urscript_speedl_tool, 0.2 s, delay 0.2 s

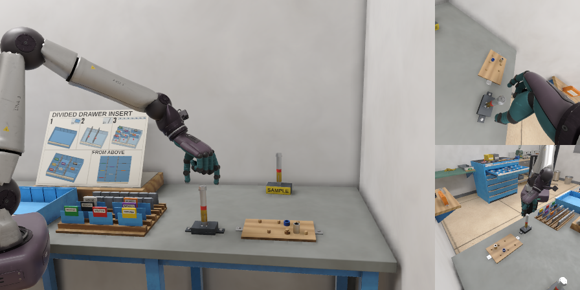R -58 315 1002, 0 100 0, 93 0 -36, 50, tips 16 2 125, 15 90 126, 6 44 74, -10 40 66, -22 39 60. Base. Camera 473, -1 21 98, 100 4 0

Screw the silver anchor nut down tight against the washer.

speedl(in_tool([-0.003, -0.006, 0.014, -0.01, -0.01, -1.27]), a=5)
rq_move(179)
set_thumb([0.000, 0.032, 0.000])
set_index([0.000, -0.031, 0.000])
set_middle([0.000, 0.000, 0.000])
set_ring([0.000, 0.000, 0.000])
set_little([0.000, 0.000, 0.000])
set_base([0.000, 0.000, 0.00])
